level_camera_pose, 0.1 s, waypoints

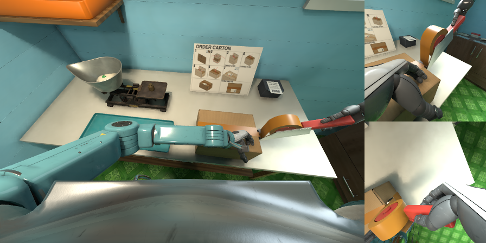R 540 399 238, -90 40 -19, 40 92 5, 16, tips 17 31 124, 21 63 125, 4 62 124. L 275 498 162, 57 69 -44, -53 -10 -84, 74, tips 15 -2 125, 21 -91 126, 4 -91 125. Base. Head 0 58. Camera 658, 0 85 52, 100 0 0
R635600310410540481540592505016t500500500i500500500m500500500 L569625291557569456447490416074t500500500i500500500m500500500 B500500500 E500500

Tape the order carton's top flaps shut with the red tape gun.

R634604310410539481538592505001t497526489i499483494m501492498 L568627290555570454447486416074t501499499m496501502 E505500
